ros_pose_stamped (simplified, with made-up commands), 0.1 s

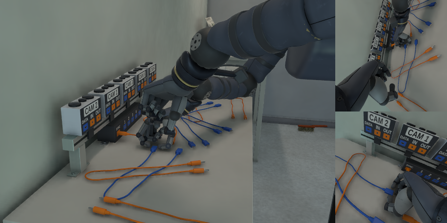R 479 123 -1, 5 34 -94, 100 2 6, 12, tips 18 28 106, 17 66 108, 7 43 74, -10 40 66, -21 39 59. L 410 326 138, 26 22 -94, -65 76 0, 11, tips 17 -28 106, 18 -66 108, 7 -44 74, -10 -40 66, -21 -39 59. Base. Camera 237 956 397, 23 -92 -31, -97 -24 1
right_pose: {position: {x: 0.4793, y: 0.1226, z: -0.0009}, orientation: {x: -0.684, y: -0.708, z: -0.142, w: 0.105}}
right_gripper: {position: 0.0115}
right_thumb: {thumb_x: 0.0176, thumb_y: 0.0281, thumb_z: 0.1064}
right_index: {index_x: 0.0173, index_y: 0.0658, index_z: 0.1080}
right_middle: {middle_x: 0.0066, middle_y: 0.0434, middle_z: 0.0738}
right_ring: {ring_x: -0.0096, ring_y: 0.0401, ring_z: 0.0657}
right_little: {little_x: -0.0212, little_y: 0.0393, little_z: 0.0595}
left_pose: {position: {x: 0.4103, y: 0.3263, z: 0.1381}, orientation: {x: -0.339, y: 0.924, z: 0.060, w: 0.165}}
left_gripper: {position: 0.0115}
left_thumb: {thumb_x: 0.0172, thumb_y: -0.0283, thumb_z: 0.1060}
left_index: {index_x: 0.0176, index_y: -0.0658, index_z: 0.1077}
left_middle: {middle_x: 0.0066, middle_y: -0.0436, middle_z: 0.0736}
left_ring: {ring_x: -0.0100, ring_y: -0.0401, ring_z: 0.0661}
left_little: {little_x: -0.0213, little_y: -0.0392, little_z: 0.0592}
base: {forward: 0.0000, left: 0.0000, turn_left: 0.000}

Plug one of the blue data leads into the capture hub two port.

right_pose: {position: {x: 0.4794, y: 0.1227, z: -0.0060}, orientation: {x: -0.684, y: -0.708, z: -0.142, w: 0.105}}
right_gripper: {position: 0.0114}
right_thumb: {thumb_x: 0.0176, thumb_y: 0.0279, thumb_z: 0.1064}
right_index: {index_x: 0.0170, index_y: 0.0658, index_z: 0.1080}
right_middle: {middle_x: 0.0066, middle_y: 0.0430, middle_z: 0.0739}
right_little: {little_x: -0.0211, little_y: 0.0393, little_z: 0.0595}
left_pose: {position: {x: 0.4104, y: 0.3264, z: 0.1383}, orientation: {x: -0.339, y: 0.924, z: 0.060, w: 0.165}}
left_thumb: {thumb_x: 0.0171, thumb_y: -0.0281, thumb_z: 0.1060}
left_index: {index_x: 0.0176, index_y: -0.0659, index_z: 0.1077}
left_middle: {middle_x: 0.0066, middle_y: -0.0436, middle_z: 0.0737}
left_ring: {ring_x: -0.0102, ring_y: -0.0405, ring_z: 0.0655}
left_little: {little_x: -0.0210, little_y: -0.0392, little_z: 0.0591}
